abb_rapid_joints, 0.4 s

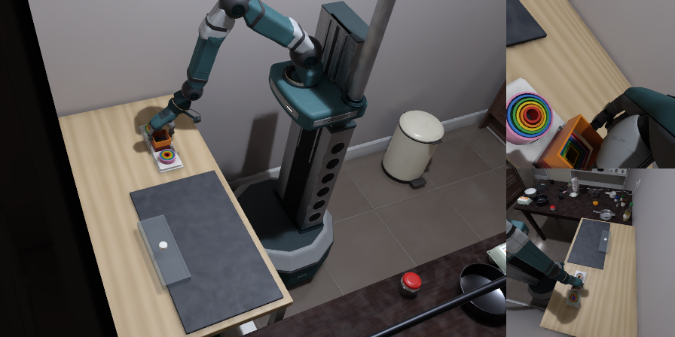R joints 12 47 119 -24 -14, 560 -96 864, 0 -15 -99, 100 -1 0, 38, tips 15 9 125, 15 80 126, 6 44 68. Torso joints 721. Base. Camera 1026 1269 2287, -37 -57 -73, -89 43 12
MoveAbsJ [11.6,47.1,119.3,-24.2,-13.8], vmax, fine, tool0;
g_MoveTo 38.4;
Set_thumb [15.5,8.9,124.6];
Set_index [15.3,80.5,125.8];
Set_middle [5.9,44.1,68.4];
Set_torso [721.0];
Set_base [0.0,0.0,0.0];

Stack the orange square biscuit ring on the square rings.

MoveAbsJ [11.9,47.2,119.3,-24.5,-14.1], vmax, fine, tool0;
g_MoveTo 23.2;
Set_thumb [16.7,12.8,124.6];
Set_index [15.6,76.7,125.7];
Set_middle [5.9,44.1,67.8];
Set_base [0.1,0.0,0.0];
